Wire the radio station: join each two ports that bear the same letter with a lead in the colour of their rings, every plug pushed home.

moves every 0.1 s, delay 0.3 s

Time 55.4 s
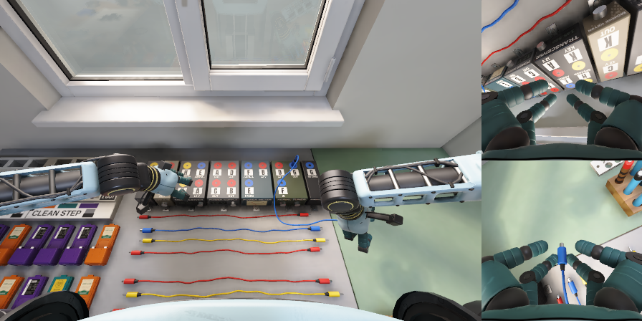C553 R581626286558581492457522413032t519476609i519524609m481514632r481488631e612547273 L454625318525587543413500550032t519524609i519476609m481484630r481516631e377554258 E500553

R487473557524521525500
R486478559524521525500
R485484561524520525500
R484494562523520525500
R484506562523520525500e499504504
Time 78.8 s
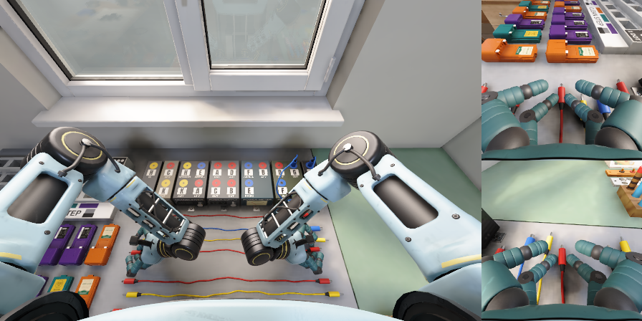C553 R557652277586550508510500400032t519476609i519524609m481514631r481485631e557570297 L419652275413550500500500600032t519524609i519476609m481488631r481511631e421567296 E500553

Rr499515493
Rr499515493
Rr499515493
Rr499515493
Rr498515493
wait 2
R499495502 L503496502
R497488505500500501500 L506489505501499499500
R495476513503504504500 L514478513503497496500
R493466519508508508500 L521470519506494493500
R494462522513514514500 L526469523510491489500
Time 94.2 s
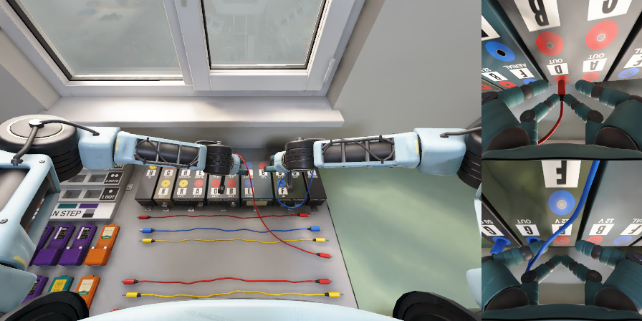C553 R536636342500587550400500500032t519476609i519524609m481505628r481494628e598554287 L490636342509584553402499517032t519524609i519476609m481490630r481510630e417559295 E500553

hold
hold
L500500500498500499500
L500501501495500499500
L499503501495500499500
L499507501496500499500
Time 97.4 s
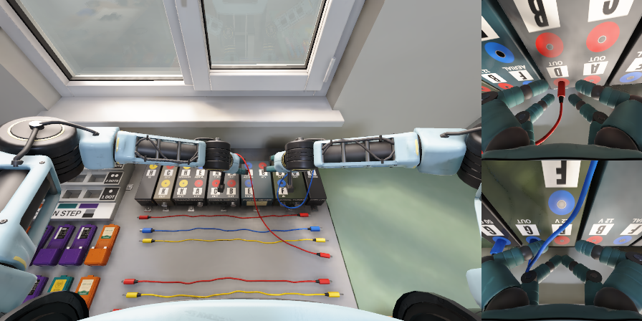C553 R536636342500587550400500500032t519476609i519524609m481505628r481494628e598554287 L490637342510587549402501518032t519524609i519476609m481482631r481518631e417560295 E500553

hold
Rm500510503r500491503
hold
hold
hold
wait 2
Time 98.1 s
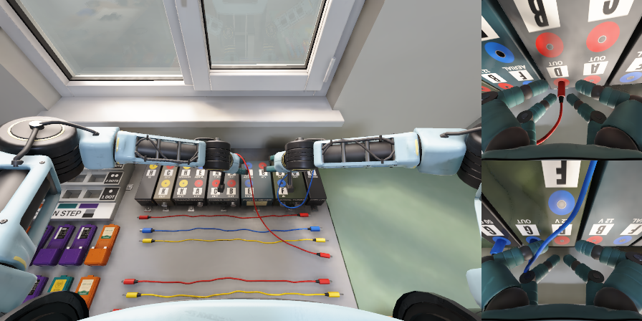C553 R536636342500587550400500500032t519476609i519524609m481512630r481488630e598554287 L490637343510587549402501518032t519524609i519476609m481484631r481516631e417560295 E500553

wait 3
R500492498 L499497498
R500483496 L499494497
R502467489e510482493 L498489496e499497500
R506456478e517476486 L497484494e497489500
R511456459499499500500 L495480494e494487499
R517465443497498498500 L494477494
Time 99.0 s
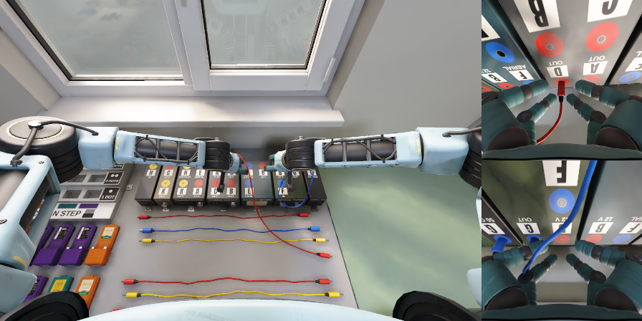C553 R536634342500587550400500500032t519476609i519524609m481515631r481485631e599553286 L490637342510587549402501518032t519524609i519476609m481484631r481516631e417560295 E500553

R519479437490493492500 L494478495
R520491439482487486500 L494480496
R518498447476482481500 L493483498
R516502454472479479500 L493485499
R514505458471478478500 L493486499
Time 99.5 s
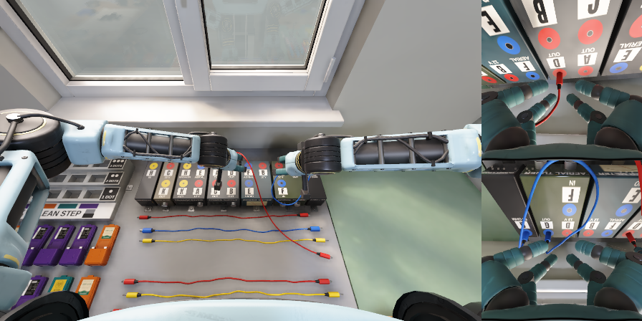C553 R540620326501588548400502497032t519476609i519524609m481515631r481485631e608545278 L488629341510587549402501518032t519524609i519476609m481484631r481516631e413556295 E500553

R514507460470478477500 L493486499
R514508461470478477500e476493522 L493487499
R513509462470478477500e471496525 L493487500
R512511463470478477500e467500527 L493487501
R511512464470478477500 L493487500
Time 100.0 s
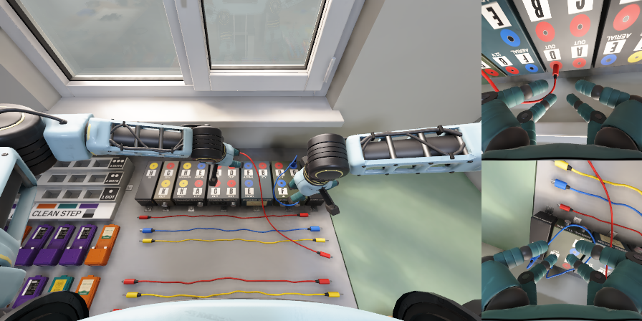C553 R547621307517597517408522467032t519476609i519524609m481515631r481485631e607542278 L486623340510587549402501518032t519524609i519476609m481484631r481516631e410552293 E500553

R511514465470478477500 L493488501
R510515466471478477500 L493488501
R510517467471478478500 L493488501
R509519468471478478500 L492488501
R509522469472478478500 L492488501
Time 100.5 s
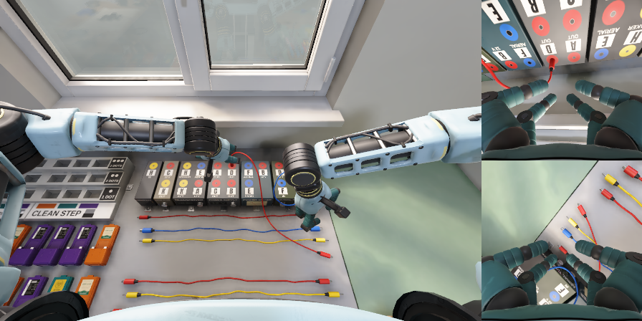C553 R553625292546588489432527431032t519476609i519524609m481515631r481485631e595542288 L483618341510587549402501518032t519524609i519476609m481484631r481516631e407550292 E500553

R509525469473479479500 L492488501
R509530471479483483500 L492487502
R509533473485488488500 L492487503
R508530480491493494500 L493489502
R505524487 L496492501
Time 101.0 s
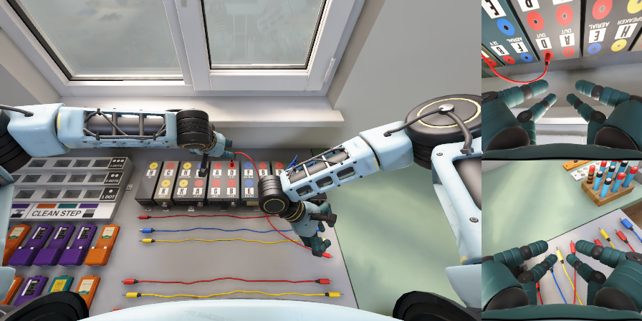C553 R558632279575562477463510407032t519476609i519524609m481515631r481485631e578553297 L480614341510587549402501518032t519524609i519476609m481484631r481516631e405548290 E500553

R503515494e495509499
Re496502500 L499498500
hold
hold
hold
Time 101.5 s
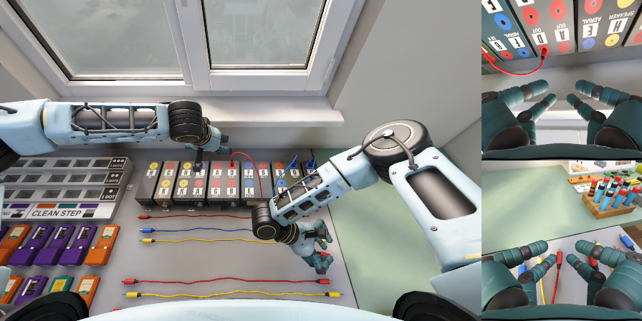C553 R560643272584550478474500403032t519476609i519524609m481515631r481485631e570565297 L478610343510587549402501518032t519524609i519476609m481484631r481516631e403546289 E500553

hold
R504502500501501500500
R507505501501502500500
R509511502500504500500
R509516502500504500500
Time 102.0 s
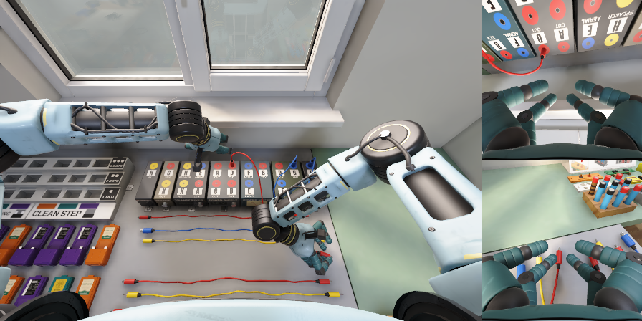C553 R561644272584550478474500403032t519476609i519524609m481515631r481485631e569565297 L478610343510587549402501518032t519524609i519476609m481484631r481516631e403546289 E500553

R507519501500504500500
R504518500
R502514500
R501510500
hold
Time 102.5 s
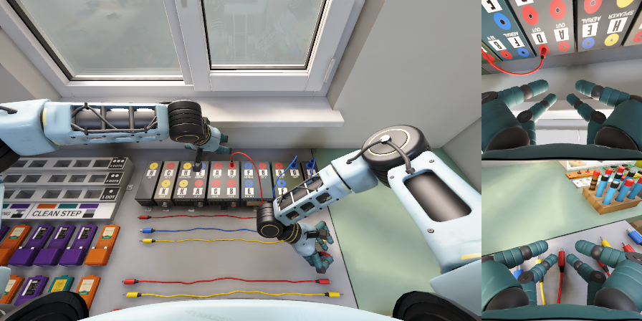C553 R564649273583550474470500405032t519476609i519524609m481515631r481485631e571567296 L478610343510587549402501518032t519524609i519476609m481484631r481516631e402546289 E500553

hold
hold
hold
Rm500484495r500516495
Rm500483494r500517494
Rm500485495r500515495
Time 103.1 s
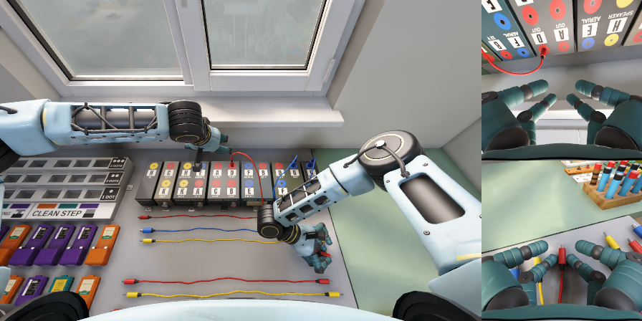C553 R564652273582550473469500405032t519476609i519524609m481515631r481485631e571570296 L478610343510587549402501518032t519524609i519476609m481484631r481516631e403546289 E500553

Rm499487495r499513495
Rm499487495r499513495
Rm499487495r499513495
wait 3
R498494502
R496486506501500501500
R492473515505503504500
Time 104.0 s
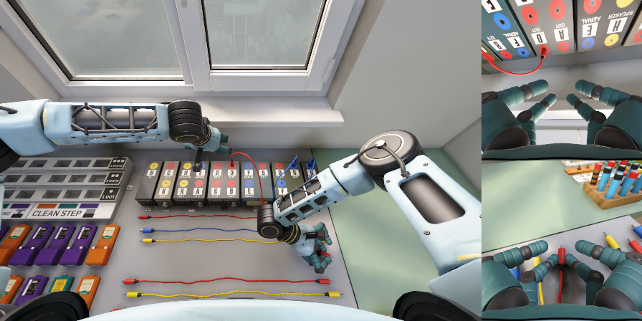C553 R564652273582550473469500405032t519476609i519524609m481512631r481488631e571569296 L478610343510587549402501518032t519524609i519476609m481484631r481516631e403546289 E500553

R489462522511507509500
R488458526517512515500
R489459527523515519500
R490462527526517522500e546452485
R490465527527518523500
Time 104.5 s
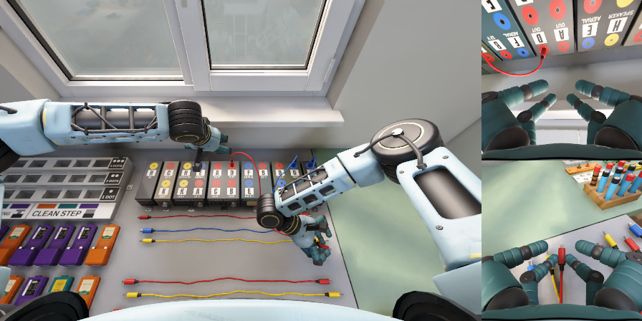C553 R561644278578557474465504406032t519476609i519524609m481512631r481488631e573564297 L478610343510587549402501518032t519524609i519476609m481484631r481516631e403546289 E500553

R490467528527519524500
R489469529527519524500
R489471531528519524500
R488473532528519524500
R487475533528519524500
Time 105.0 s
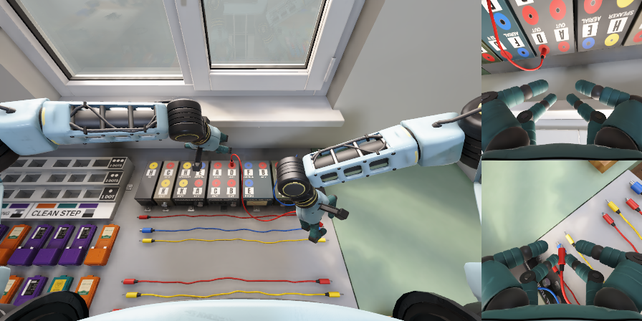C553 R556630290551585484440521422032t519476609i519524609m481512631r481488631e591545291 L478609343510587549402501518032t519524609i519476609m481484631r481516631e402546289 E500553

R486476534528519524500
R486478535528518524500
R485480537528518524500
R484482538528518524500
R483485541527518523500e511507487
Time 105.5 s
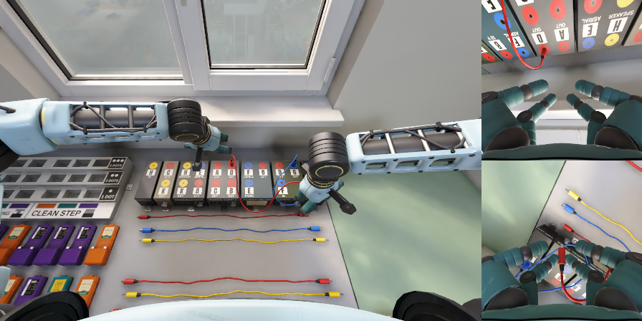C553 R550620304519598510416521450032t519476609i519524609m481512631r481488631e607540277 L478609343510587549402501518032t519524609i519476609m481484631r481516631e402546289 E500553

R480489550523515520500e499504502
R478496559518512515500
R478515562511507510500
R480534557
R485549542
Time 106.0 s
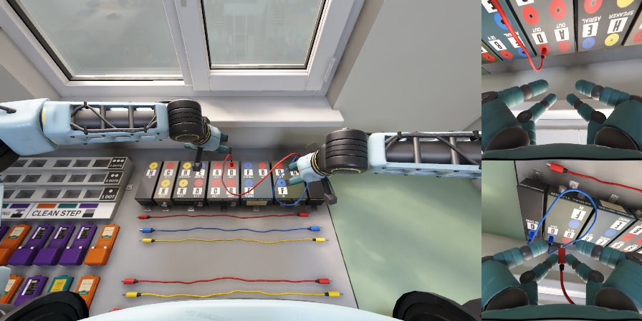C553 R543614322496590543403506478032t519476609i519524609m481512631r481488631e614542270 L478610343510587549402501518032t519524609i519476609m481484631r481516631e402546289 E500553

R490554526
R495546512
R498533504e489513510
R499520500
R499511499
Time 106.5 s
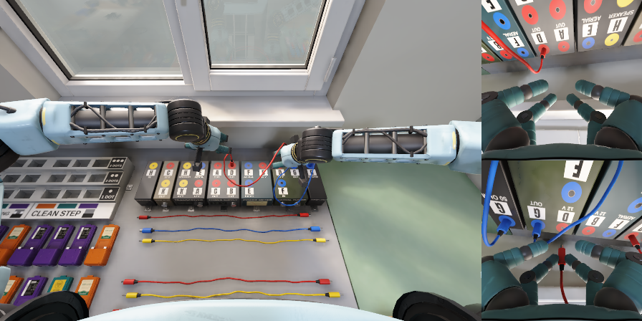C553 R537628341493587549401501483032t519476609i519524609m481512631r481488631e604548281 L478610342510587549402501518032t519524609i519476609m481484631r481516631e402546288 E500553

hold
R500503499
hold
hold
hold
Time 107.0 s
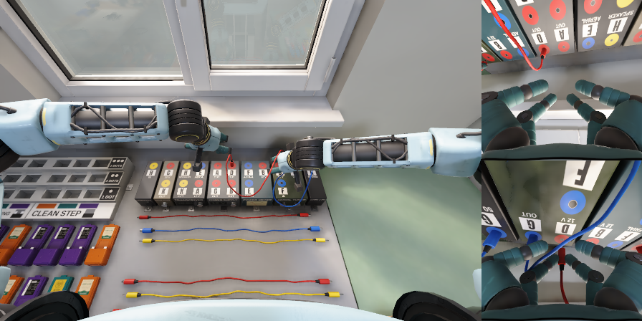C553 R537635342492587549402501483032t519476609i519524609m481512631r481488631e602552284 L478610343510587549402501518032t519524609i519476609m481484631r481516631e402546289 E500553

hold
hold
hold
hold
hold
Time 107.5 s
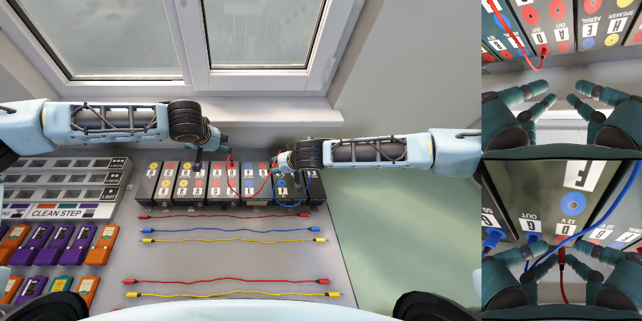C553 R537635342493587549402501483032t519476609i519524609m481512631r481488631e601552284 L478610343510587549402501518032t519524609i519476609m481484631r481516631e402546289 E500553

R500500499
R500503499501500500500
R500506499
R500508499
R500508498
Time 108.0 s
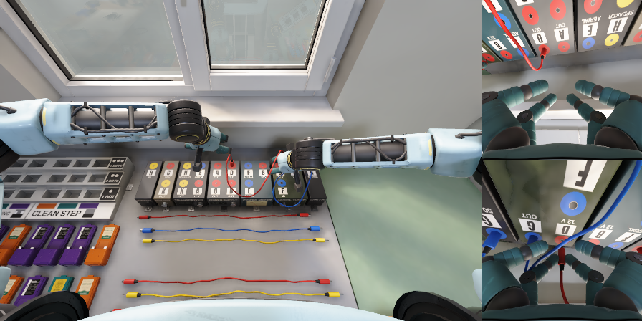C553 R537635342493587549402502483032t519476609i519524609m481512631r481488631e601552284 L478610343510587549402501518032t519524609i519476609m481484631r481516631e402546289 E500553

R500507497
hold
R499503498
R498502500
R498502502
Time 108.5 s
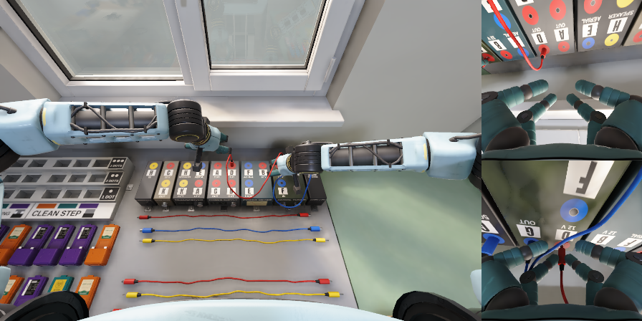C553 R537638342493586550402502483032t519476609i519524609m481512631r481488631e601554284 L478610343510587549402501518032t519524609i519476609m481484631r481516631e402546289 E500553

R500502503500500501500
R502502501
R503501499
R502501498
R500501498
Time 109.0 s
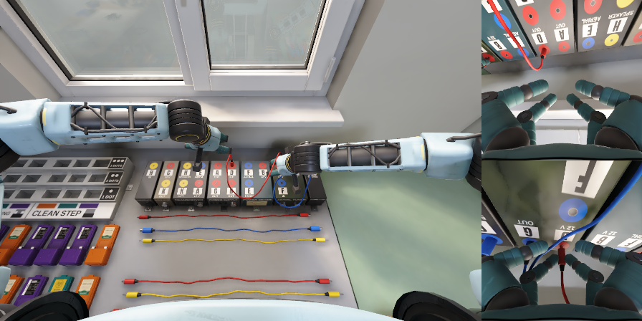C553 R536639342492586550402502483032t519476609i519524609m481512631r481488631e601554285 L478610343510587549402501518032t519524609i519476609m481484631r481516631e402546289 E500553

hold
hold
hold
R500502499
R500502499500500500500
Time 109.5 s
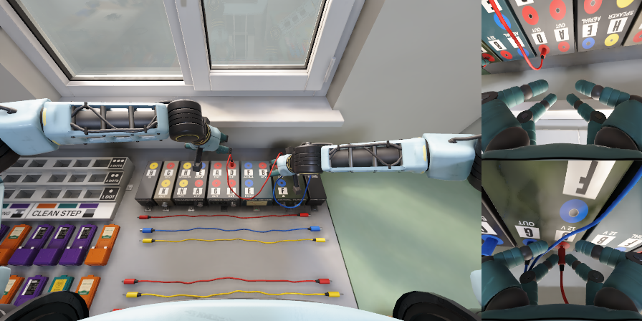C553 R537639342492586551402501483032t519476609i519524609m481512631r481488631e601554284 L478610343510587549402501518032t519524609i519476609m481484631r481516631e402546289 E500553

R500502498
R500503497
R499503498
R498503500
R499502502
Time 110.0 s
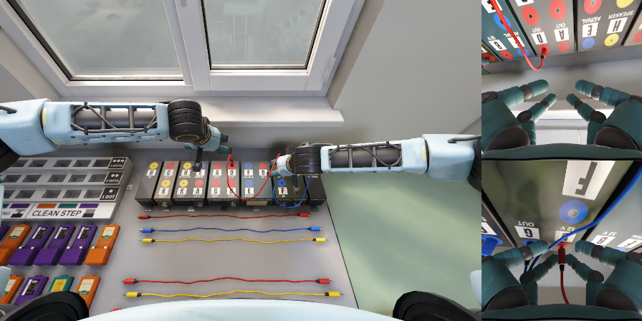C553 R536639342492586551402501483032t519476609i519524609m481512631r481488631e601554285 L478610343510587549402501518032t519524609i519476609m481484631r481516631e402546289 E500553

R501502503
R502502501
R503501499
R502501498
R501501499
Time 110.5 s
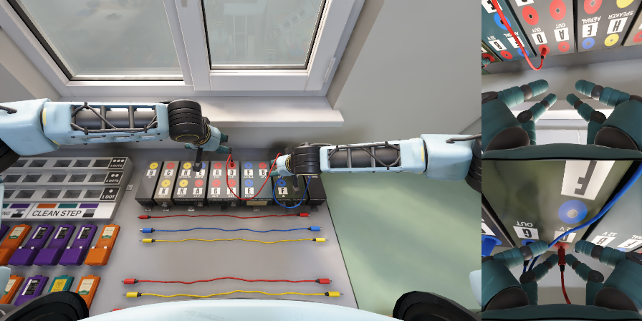C553 R536639342492586551402501483032t519476609i519524609m481512631r481488631e601555285 L478610343510587549402501518032t519524609i519476609m481484631r481516631e402546289 E500553

R500500499
R500499499
hold
hold
Rm500504500r500496500
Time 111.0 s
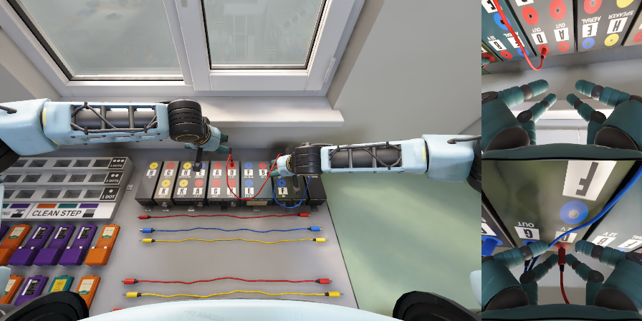C553 R537639342492586551402501483032t519476609i519524609m481512631r481488631e601555284 L478610343510587549402501518032t519524609i519476609m481484631r481516631e402546289 E500553

Rm500507500r500493500
Rm500509500r500491500
Rm500506500r500494500
Rm500500499r500499500
Rm500497500r500503500
Rm500496500
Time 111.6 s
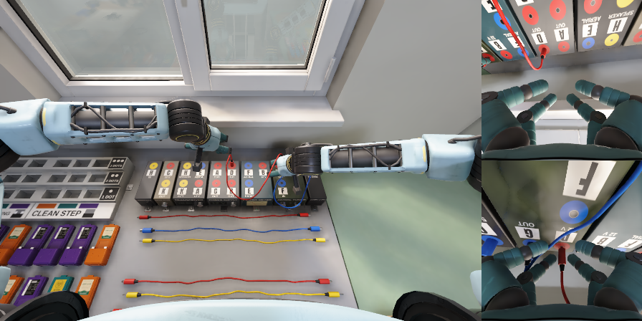C553 R537639342492586551402501483032t519476609i519524609m481518631r481482631e601555284 L478610343510587549402501518032t519524609i519476609m481484631r481516631e402546289 E500553

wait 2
Rr500501500
hold
R500498500
R499495500
R499491501
R499490501500500501500
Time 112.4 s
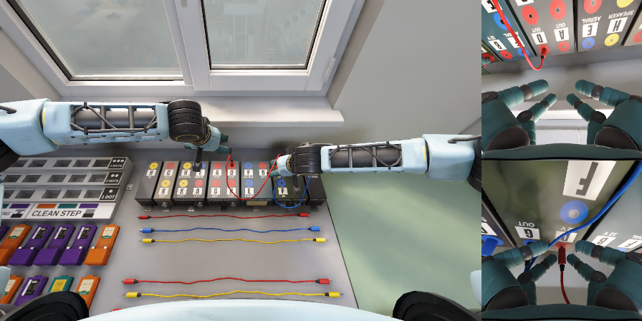C553 R537639342492586551402501483032t519476609i519524609m481516631r481485631e601555284 L478610343510587549402501518032t519524609i519476609m481484631r481516631e402546289 E500553

R500491501
R500494500
hold
R500498499
hold
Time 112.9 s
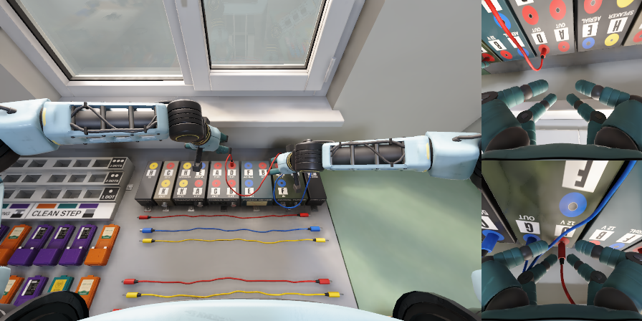C553 R536636342492586551402501483032t519476609i519524609m481516631r481485631e602553284 L478610343510587549402501518032t519524609i519476609m481484631r481516631e402546289 E500553

hold
hold
hold
Rm500497500r500503500
Rm500487497r500512497
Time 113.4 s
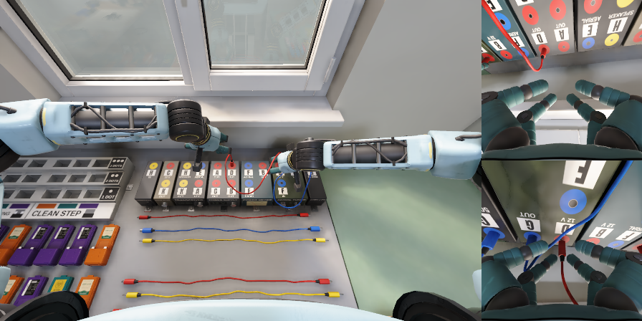C553 R536635342491586551402500483032t519476609i519524609m481515631r481485631e602553284 L478610343510587549402501518032t519524609i519476609m481484631r481516631e402546289 E500553

Rm500488497
hold
Rm500486494r500513495
Rm500484493r500515494
hold
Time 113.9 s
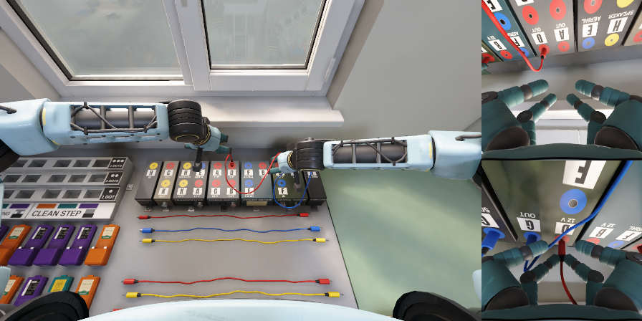C553 R536635342491586551402500483032t519476609i519524609m481510630r481490630e602553284 L478610343510587549402501518032t519524609i519476609m481484631r481516631e402546289 E500553

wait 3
R500504499499500500500
R500508500
R500513499
R501517498498500500500
R501518498498500500500
R501516499
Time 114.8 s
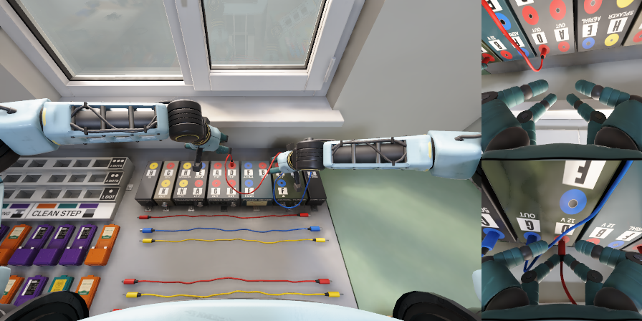C553 R536636343491586550402500483032t519476609i519524609m481509631r481491631e602553284 L478610343510587549402501518032t519524609i519476609m481484631r481516631e402546289 E500553

R501516500498500500500
R501515501
hold
R501513499
R501507498
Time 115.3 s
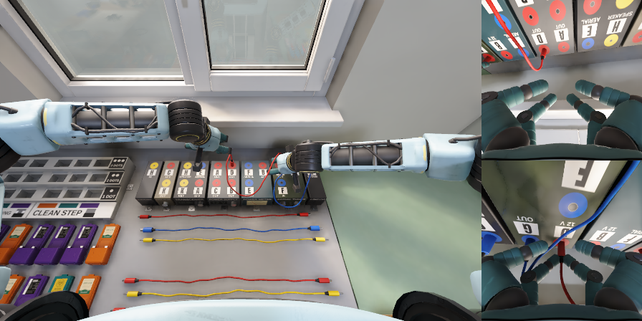C553 R536638344491585552402500483032t519476609i519524609m481508630r481490630e602555285 L478610343510587549402501518032t519524609i519476609m481484631r481516631e403547290 E500553

R502500498
R502498498
hold
hold
Rm500484493
